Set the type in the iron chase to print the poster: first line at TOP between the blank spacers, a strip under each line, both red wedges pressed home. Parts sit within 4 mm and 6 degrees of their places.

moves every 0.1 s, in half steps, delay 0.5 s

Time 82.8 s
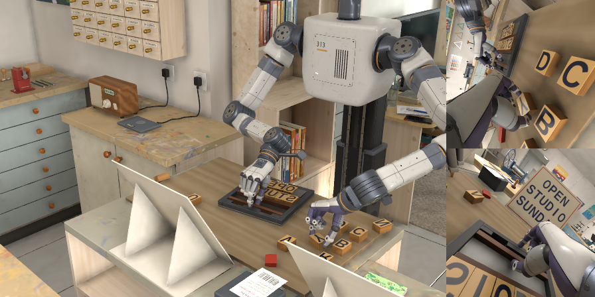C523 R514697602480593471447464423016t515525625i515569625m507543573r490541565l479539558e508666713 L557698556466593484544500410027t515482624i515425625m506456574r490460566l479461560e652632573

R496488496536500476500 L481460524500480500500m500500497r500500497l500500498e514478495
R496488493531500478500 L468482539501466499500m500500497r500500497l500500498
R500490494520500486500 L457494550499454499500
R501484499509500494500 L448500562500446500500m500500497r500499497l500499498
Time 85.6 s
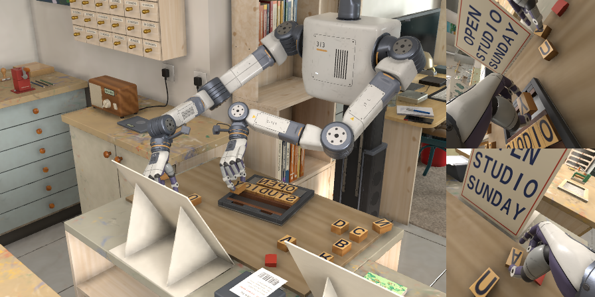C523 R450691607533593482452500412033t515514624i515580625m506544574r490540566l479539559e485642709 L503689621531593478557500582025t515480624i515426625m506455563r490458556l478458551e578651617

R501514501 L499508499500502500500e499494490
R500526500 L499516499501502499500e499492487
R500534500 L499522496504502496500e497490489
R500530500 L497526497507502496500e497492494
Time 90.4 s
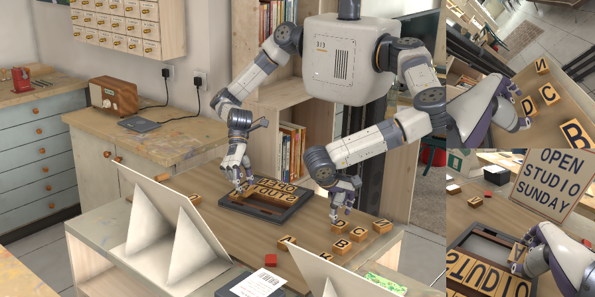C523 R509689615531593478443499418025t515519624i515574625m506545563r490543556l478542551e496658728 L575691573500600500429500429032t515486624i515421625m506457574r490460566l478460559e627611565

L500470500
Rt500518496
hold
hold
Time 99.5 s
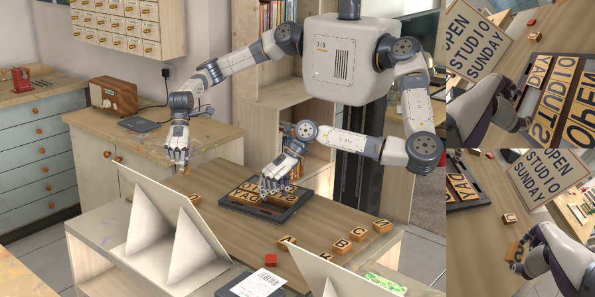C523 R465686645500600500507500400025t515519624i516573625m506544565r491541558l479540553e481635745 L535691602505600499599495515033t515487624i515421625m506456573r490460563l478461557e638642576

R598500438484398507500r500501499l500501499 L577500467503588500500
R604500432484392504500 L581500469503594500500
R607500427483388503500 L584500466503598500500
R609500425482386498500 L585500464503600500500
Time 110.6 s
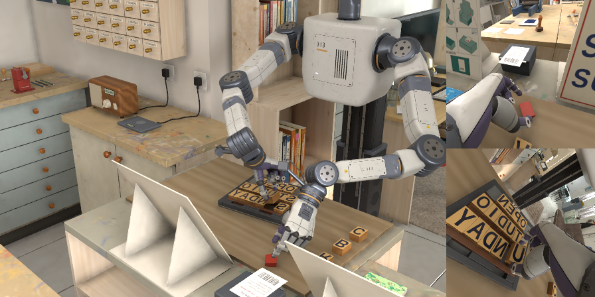C523 R528688602521597485557501582025t515519624i515573625m507545562r490542556l478542551e504625665 L525692536449586506512500599031t515485624i515422625m507456574r490460566l479461560e633651583

R494508503 L500510500
R494504503503500506500 L500524500500498500500
R500506500508500511500 L500540500
R507508496515500521500 L503544500e496508507
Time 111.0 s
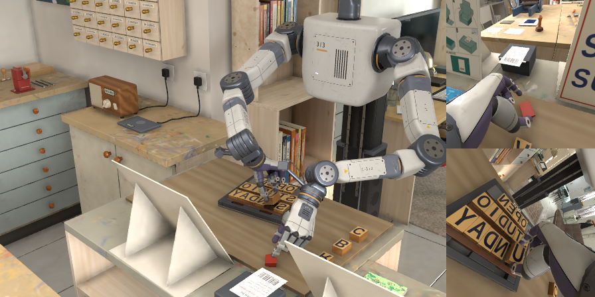C523 R528690603522596485557500582025t515519624i515573625m507545562r490542556l478542551e505626664 L525692536449586506512500599031t515485624i515422625m507456574r490460566l479461560e633651583

R511512492522500531500 L503534500t500499500i500501500
R511514492521500530500 L501518499t500495500i500505500
R507516493512500519500 L500510500
R503512497 L499504501t500495500i500505500
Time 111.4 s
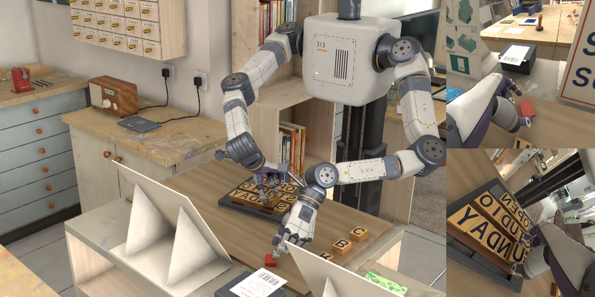C523 R528691603520597487556500583025t515519624i515573625m507545562r490542556l478542551e507626663 L525695536449586506512500599031t515485624i515422625m507456574r490460566l479461560e632652584

R499508499500500503500t502517496i501483496r500501500 Lt500496500i500505500
Rt501508499i500492499 Lt500496500
R500504497t500499500i501500500r500499500
R501500499t500498500i501502500r500499500 L501500499t500491498i501510498m500500498r500500498l500500498
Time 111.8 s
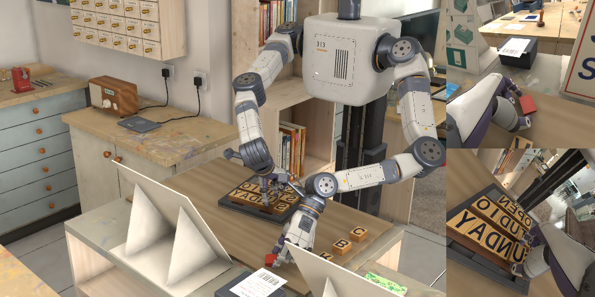C523 R529694602502600500557499582025t515519624i515573625m507545562r490542556l478542551e518624655 L525701536449586506511500599027t515483624i515425625m507456574r490460566l479461560e632653585

R501494499t500497500i501503500 L500496497t501484497i502516496m500500497r500500497
R496484501499504499500 L500476500499502496500t500489498i501511498m500500497l501500497
R490474501499510499500i500501500 L501448504499506493500t500494499i501506499m500500497r500500497
R474476505497526497500t500499500i500501500m500499504r500500503l500499503 L505432514496518482500m500500497r500500497l501499498
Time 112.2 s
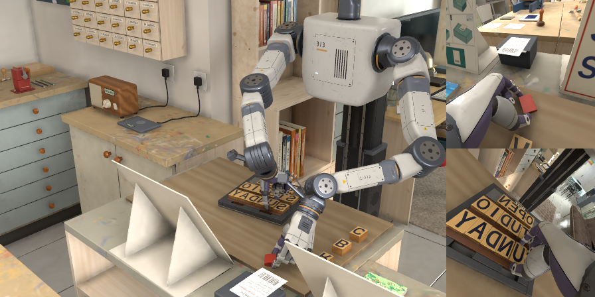C523 R529696602500600500557500582026t515519624i515574625m507545562r490543556l478542551e520625655 L525701536449586506511500599023t515480625i515428626m507456574r490460566l479461560e632653585

R453486509494548494500m500499506r500499503 L512432527492534466500m500500497r500500497l500500498
R429496513492572491500i499501500m500500507r500499507l501498506e403510572 L518450538485550450500t501492498i501508498m500500497r500500497l500500498
R415502516487586490500m500500506l501499503e391516597 L519474548480558442500t501490498i501510498m500500497l500500498
R409502516485594493500m500500505l500500502e394520617 L520492553471562442500t501488498i501511498m500500497r500499497l500499498
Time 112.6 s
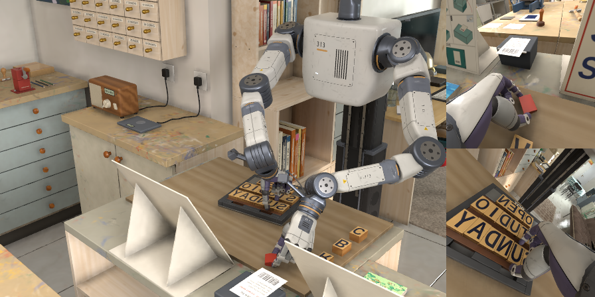C523 R528694602500600500558500581030t515516624i516577625m507545562r490542556l478542551e517624656 L525698536450586506512500599021t515479624i515429625m507456571r490460563l479461557e632651584

R409500519483598494500m500500504r500500502l500500502e403522630 L525498554465562444500t501487497i501513497m500500497l500499498
R411498517483600497500r500500502e420520633 L527500557461562449500t501485497i501515496m500499498r500499498l500499498
R412500519483600500500e435516631 L529502558455562454500i502516496m500499498r500499498
R412500516484598504500r500500502l500500502e449508625 L530504560450564460500t501485497l500499499
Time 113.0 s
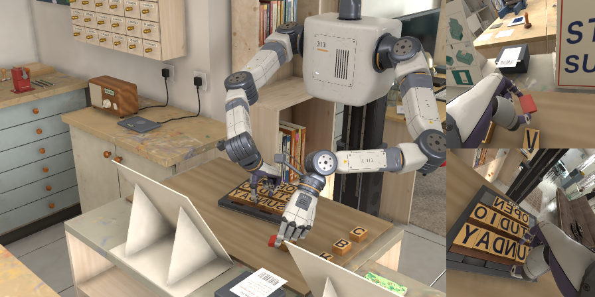C523 R518691603503600495584500555031t515515624i515578625m507544569r490541561l478540555e500625669 L529687542476597508537501593022t515479624i516429625m507456567r490460560l479460554e632642577

R411500514484598507500e460500614 L533504560445564464500r500499499
R415502513486596508500e470492596 L535506558444562471500
R418502513489594511500l501499501e478486575 L535506556444558479500
R425502512490588513500e491500556 L533510551446554485500t501490498i501510498r499498499
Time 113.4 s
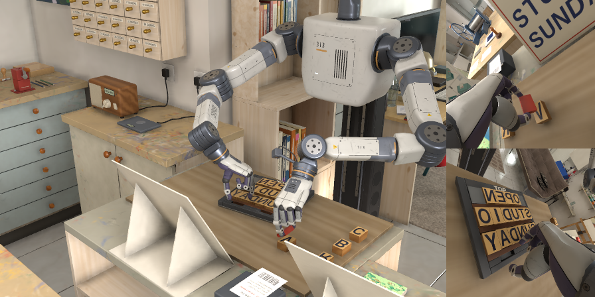C523 R500691606498599483600500490031t515515624i515578625m507544574r490541565l478540558e483629695 L536686552512598486573501568021t515479624i515429625m507456564r490459557l478459552e632637574

R429500507491584514500e501514538 L531510543452548491500t501494499i501506499
R428502506494582514500 L526514536458542497500r500499500
R421502505496588515500 L519520526469530500500i500506499
R412502504498596518500 L513524516480520500500t500494499m500500501
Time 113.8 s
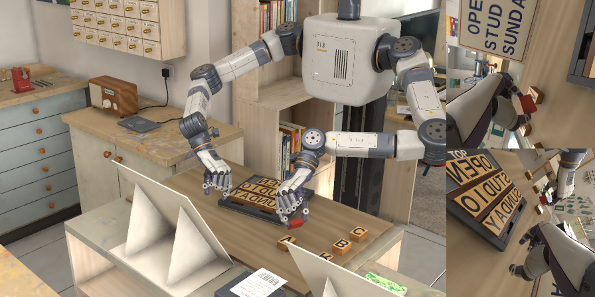C523 R482691609481596481571501430031t515515624i515578625m507544574r490541566l478540559e477628714 L542686562518580443595501530022t515479624i515429625m507455563r490458556l478458551e637636573

R409502504501598518500 L506518506
R407502504504598518500
R415502504505590517500
R425502503508580514500
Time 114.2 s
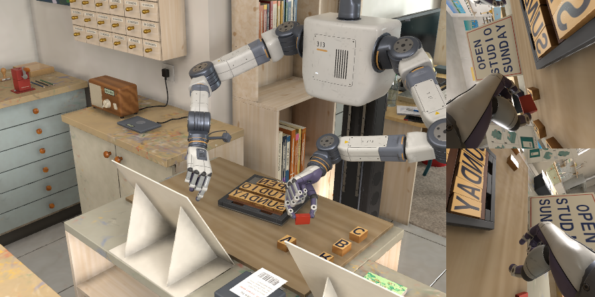C523 R466691612465593494520501402031t515515624i515578625m507544574r490541566l479539560e478631718 L548688570498556417600500498022t516479624i516429625m507455563r490457556l478458551e645637574

R449504502507556510500
R470502501506534506500 L500500500
R489504503504514504500
L499500501
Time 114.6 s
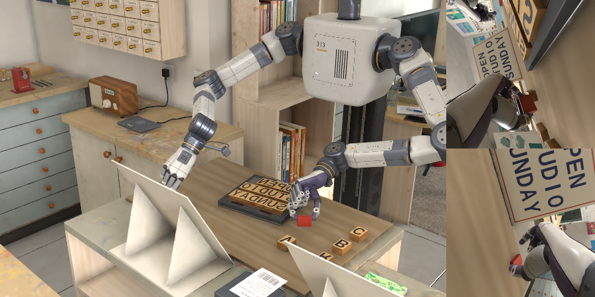C523 R448691614459589520456500410031t515515624i515578625m507544574r490541566l479539560e483637706 L549690571493551414600500492023t516479624i515429625m507455564r490457556l478458551e646638575

hold
hold
hold
R501506499 L500508500
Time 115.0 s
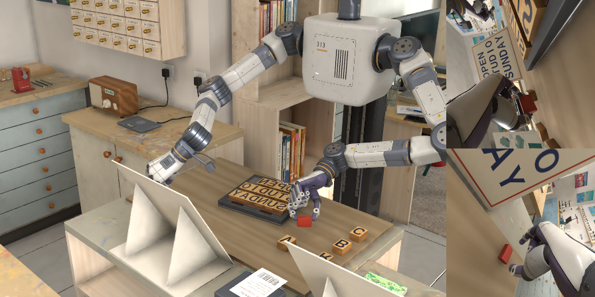C523 R439692615465586537428500431031t515515624i515578625m507544574r490541566l479539560e487637696 L549691571494551414600500492023t516479624i515429625m507455564r490457556l478458551e646638575

R501514499 L500516500
R501532499e507504493 L499526501501502499500
R501544499 L499532501
R500540500 L499528501
R500528500t500505500i500495500 L500518500t499495499i501505499e493504501
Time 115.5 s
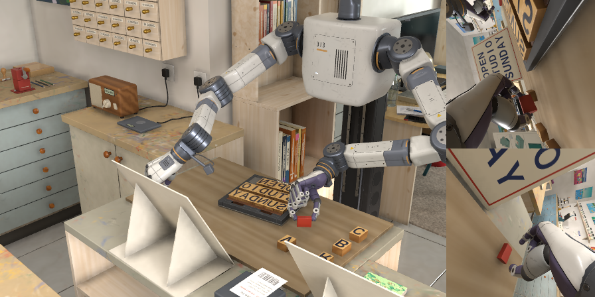C523 R439692615464586538427500431031t515515624i515578625m507544574r490541566l479539560e487637696 L548691571494551414600500492023t516479624i515429625m507455564r490457556l478458551e646638575

R500514500 L500508500t500498500i501502500
R500508500t500505500i500495500 L500504500t500501500i500499500
R500502500t500504500i500494500 Lt501503500i500497500
Rt500504500 L500500500t501504500i500495500
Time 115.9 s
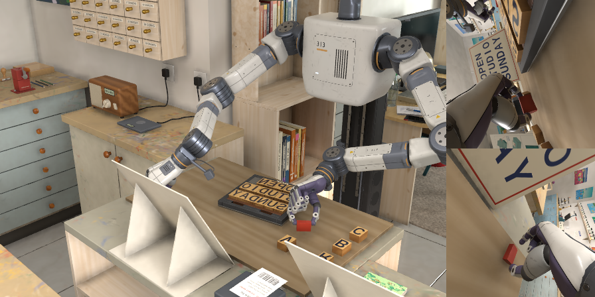C523 R439698615464586538427500431031t515515624i515578625m507544574r490541566l479539560e489639694 L548696571493552415600499492023t516479624i515429625m507455564r490457556l478458551e645640576

Rt501500500i501498500 L500492500
Rt501507499i501493499m500500499r500500499l500501499 L500480500t499493500i500505500m500501511r500503510l501503509
R500498500t502514497i502487497m500500497r500500497l500500497 L500468500t499494500i500506500
R501490501t502518496i503482495l501500497 L499464499500498500500t500494499i501505499m500500507r500502507l501502506
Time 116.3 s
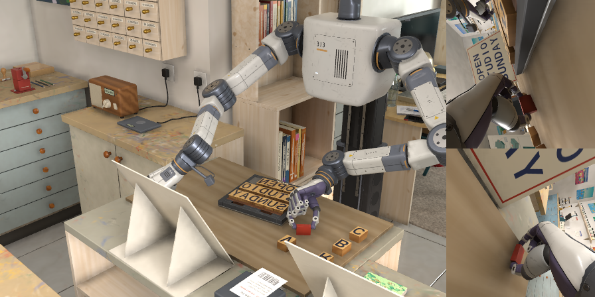C523 R439701615464586538427500431024t514519624i515574626m507544574r490541566l479539560e490640693 L548698571493552415600499492024t515481624i515427625m507455564r490457556l478458551e645640576

R503466503497504497500t501514497i502485496m500500497r500500497l501500497 L499474499503494500500t500497500i500504500m499500502r500500503l500500502
R506440506493510493500t501510498i501490498m500500497r500500497l501501497 L499488499510484499500t500497500i500504500r500500501
R518430516478524483500t500509499i500492499m500500497 L494494497524462502500m500500501
R531438529464538474500m500500497r500500497l500500498 L492494494538442505500t500497500i500503500e445520506
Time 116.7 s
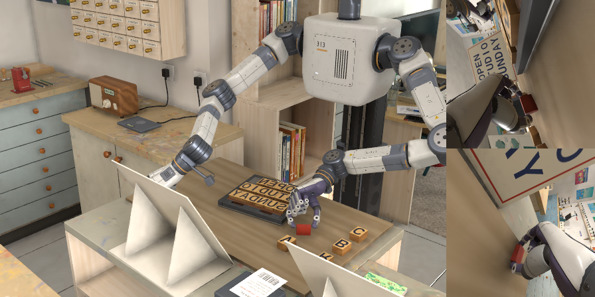C523 R439701615464586538427500431022t515520624i515572626m507544573r490541566l479539559e490640694 L548695571493552415600499491024t515480624i515427625m507457569r490459561l479460556e645639575

R540462539452548468500t501510498i501490498m500500497r500500497l500500498e485516568 L490492493547428511500t500497500e442522509
R547482543445554470500t501511498i501488498m500500497l500500498e495530578 L493490490549420516500t500496499i500505499m500500499r500500499l500500499e446524513
R553498546440558472500t501513497i502486497m500500497r500501497l500501498e506544589 L496492490549416525500t500498500i500501500m499500500r499500500l501500500e459528518
R554500547437558478500t501515497i502485496m500500497 L500494489545416532500t500496499i500504499l500500499e473528521
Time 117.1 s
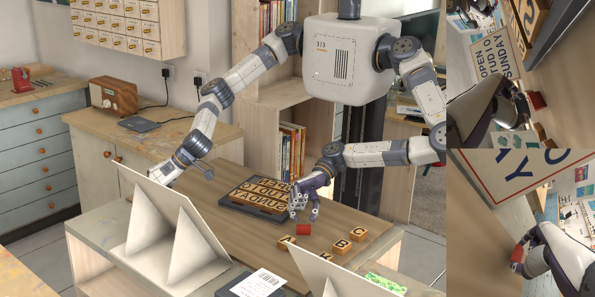C523 R440693616469588536424500435022t515521624i515571625m507544569r490541562l479540555e487638698 L548691571500556417600499500016t515475624i515432625m506457574r490460566l479461560e642639575

R557502547434558486500t501517497i502483496m500501498r499501498l500501499 L502492487538418539500t500500501i500499501m500500501l500500501e486530522
R560502548434558492500t501518496i502482495r499501499l500501499 L503492489533418543500t500497499i500505499m500500499r500500499l500500499e495532524
R562506546434558500500 L506494492525418546500t500503501i500498501m500500501r501500500l501500500e504534527
R562506543435556508500r500501499l500501499 L507496493518422547500t500501500e508534528
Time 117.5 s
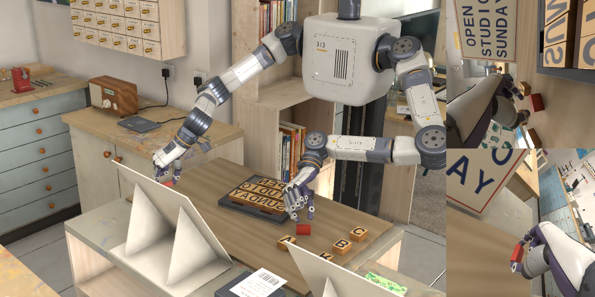C523 R450686622496600508407499464022t515521624i515571626m507544565r491540559l479540553e485643713 L548691570529580448588500548011t515472624i515436625m506456574r490460566l479461559e632644578

R566508542435556513500r500501499 L506498494509438538500m500500501
R567508541436556517500 L504498496504458527500i499499500
R559512535443552522500 L501498499503478514500
R551520529454544522500
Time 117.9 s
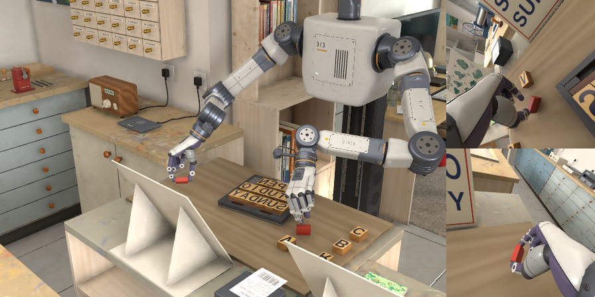C523 R461686630498593464400499504022t515521624i514571625m507545563r490542557l478541551e493655732 L548690570523597488547500588007t516470623i516438625m506457574r490460565l478461559e631650583

R532524516471528517500 Lt500501501
R517524506487514510500
R506516500496506504500t501513497i502487497
Rt501509499i502492499
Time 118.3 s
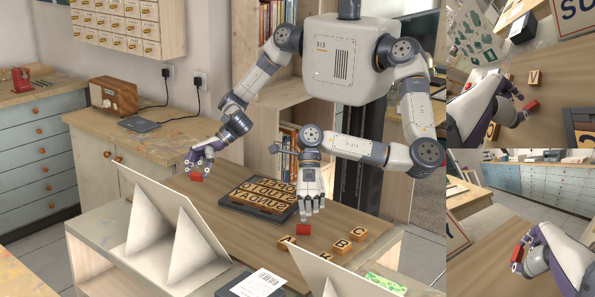C523 R473687638470568433409500541022t515521624i514571625m507545563r490543556l478542551e510668741 L548689569501600500510500600011t515471624i515435626m506457575r491460566l479461559e633655587

hold
Rt500509498l500500501
R499500499i501491498r500500501
hold
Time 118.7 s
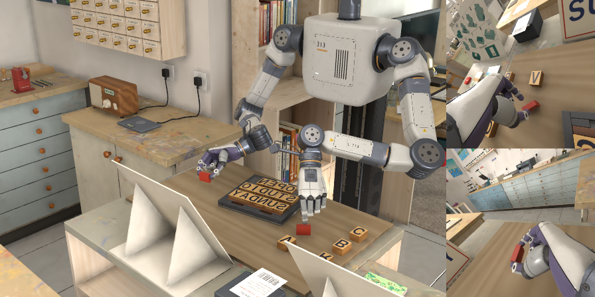C523 R478690641451552430418500557022t515521624i514571625m507545563r490543556l478542551e519672741 L548689569500600500508500600011t515472625i515435626m506457575r491460566l479461559e633655587

hold
R500508500 L500506500
R500518503e499498501 L501514499499498501500
R500528503497502500500e501500501 L501526499499496499500
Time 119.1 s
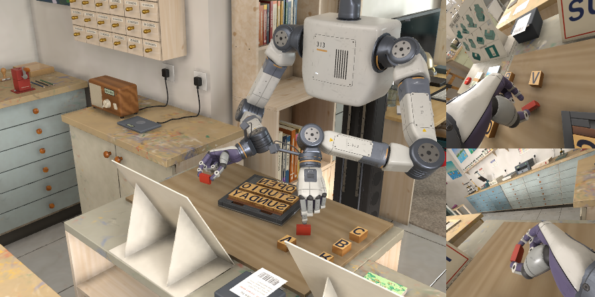C523 R478691641451551430418500557022t514521624i515571626m507545563r490543556l478542551e519672741 L548689569500600500508500600011t515472625i515435626m506457575r491460566l479461559e633655587

R499532501 L500534500499496499500
R500530500499502499500 L500530500
R500520500t501507499i500494499 L500518500t500494500i501506500
R500510500t500502500i500498500 L500508500
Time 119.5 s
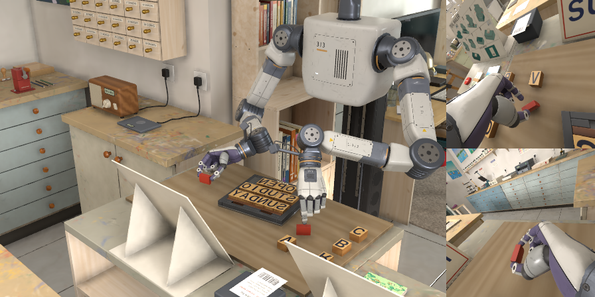C523 R478692640451551430418500557022t514521624i515571625m507545563r490543557l478542552e519672741 L548690569500600500508500600011t515472625i515435626m506457575r491460566l479461559e633655587

Rt500499500i500501500 L500504500t500494500i501506500
Rt500497500i501503500 Lt500494500i501506500
R499500501t500495500i500505500 Lt500498499i500502499
R500490500t500495500i500506500m500499505r500500503l501498503 Lt501492497i501508497m500500499r500500499
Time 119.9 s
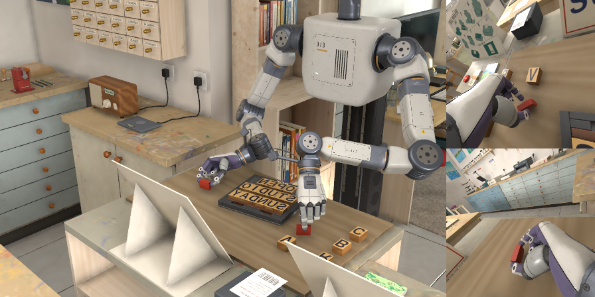C523 R478697641450551430419501558022t514521624i515571625m507545563r490543557l478542552e520673741 L548696569500600499506501600011t515472625i515435626m506457575r491460566l479461559e633657589

R500478500t501506500i500494500m500498511r500498509l501497508 Lt501486495i502514495m500500497r500500497l500500498
R500462500t501512500 L500496500t502482493i503517493l500500497
R500454500t501504500i500497500 L499488501t501483494m500500497r500500497
R497464500504494499500t501509498i501492498m500501500r500499500l501500500e480490505 L493466507500504503500m500500497r500500497l501499497
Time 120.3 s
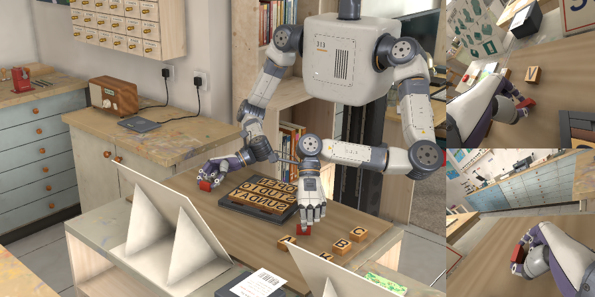C523 R478698641450551430419501558026t514518624i515574626m507545563r490543557l478542552e520673741 L548696569500600499506501600003t515466625i516441626m506457575r491460566l479461559e633657589

R497482500510484496500t500504500i500495500m499501501r500500501l500500501e470482515 L483448517501512504500m500500497
R493492498523462489500t500503500e446462536 L456446543503532509500t502483494m500500497r500500497l501499498
R490496498534442484500t499498501i499501501m500500501r500500501l500500501e423440550 L427460571503550514500m500500497r499500497l500500498
R487494498544426485500t500505499i500493498m500500499r500500499l500500499e403418550 L408480592505562517500
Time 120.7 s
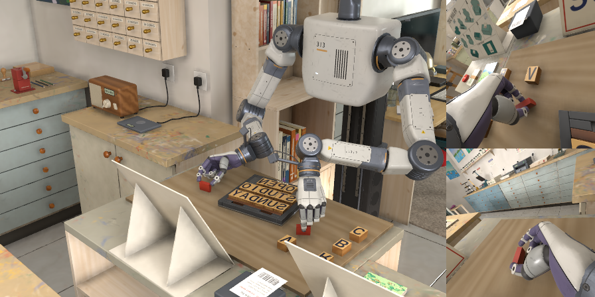C523 R478693641450551430419501558018t515524624i515570626m507543573r490541565l479539559e520673741 L548696569500600499506501600001t515465624i517442625m506457572r491460563l479461557e633657589

R487494496551418489500t500499500i500499499m500500501r500499500l501500500e399406537 L405496592507564518500t503483494m500500497r500499498l500500498
R490494493555416497500t500501500m500500501r500500501e405404517 L428510570508550514500
R493494490557416504500m500500501r500500501 L457518542507532510500m500500497r500499499l500499499
R495494489555416511500 L483518517503514506500
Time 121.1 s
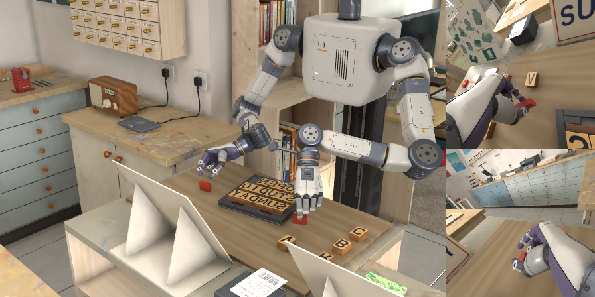C523 R478690640465561428410500544012t515527624i515566626m506544574r490540566l478539560e510666747 L542687575496600501520500598001t515465624i517442625m506456568r491460560l479460554e630655587

R497494489551416518500 L494510506m500499498r499499499l500499499
R499496490548416526500
R500498492542420532500
R502500493531436529500 Lt503483494r500498499
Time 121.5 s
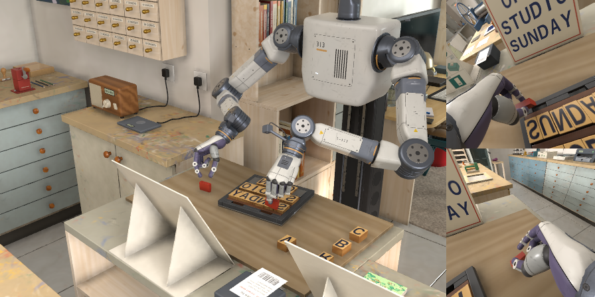C523 R477690640505585447401499490011t515528624i516564625m506544575r490540566l479539560e491648751 L526686591487599508555500583001t515465624i517442625m506456565r491459558l479460552e626656588

R504502496521454522500
R501502499511476511500
R500500500504490504500
hold
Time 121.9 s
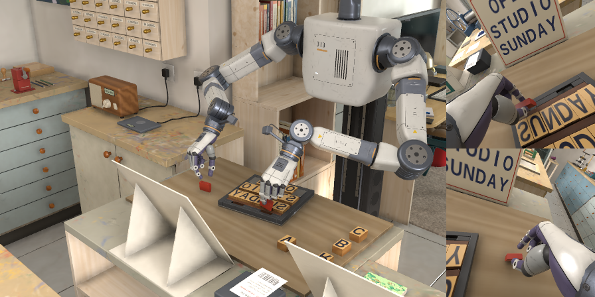C523 R477689639511598485422499437011t515528624i516565625m506544575r490540567l479539560e482638745 L524688593486599509558501581001t515465624i517442625m506455563r490458557l478459551e626657589

hold
hold
L500502500
L500504500500498500500
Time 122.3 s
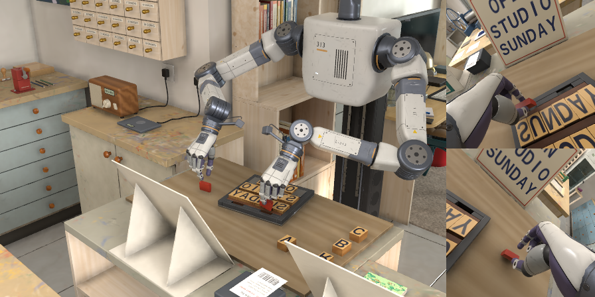C523 R477689639501600500443500418011t515528624i516565625m506544575r490540567l479539560e481636742 L524688592486599509558501581001t515465624i517442625m506455563r490457556l478459551e626657589

L500506500499494501500
L500508500499492501500
L501510501
L500510500
L500510500t504483494l500499500
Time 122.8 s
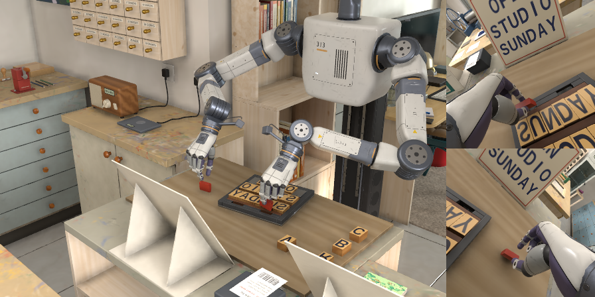C523 R477689639500600500443500418011t515528624i516565625m506544575r490540567l479539560e481636742 L524688592486599509558501581001t515465624i517442625m506455563r490457556l478459551e626657589

L501508499
L506504497
L506502494499498499500
L503502497496498496500
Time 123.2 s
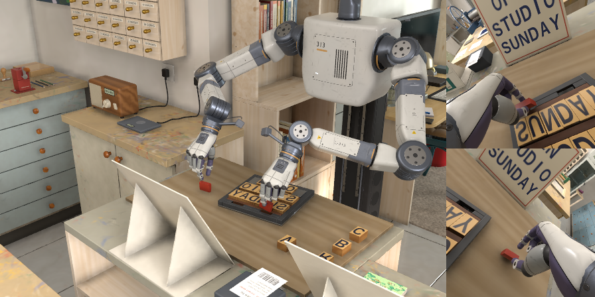C523 R477689639500600500443500418011t515528624i516565625m506544575r490540567l479539560e481636742 L524690593485599508555502584001t515465624i517442625m506455563r490457556l478459551e626658590

L496504504487500484500e466492497
L489504508479500473500
L489504508479500473500
L491504506488500481500
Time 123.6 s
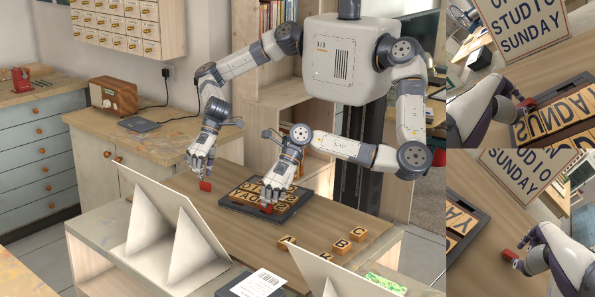C523 R477689639500600500443500418011t515528624i516565625m506544575r490540567l479539560e481636742 L525691592485599508555502584001t517465624i517442625m506455563r490457556l478458551e627658590

L499506501
L501508501501500501500
L503510500504500507500
L500510500504500507500
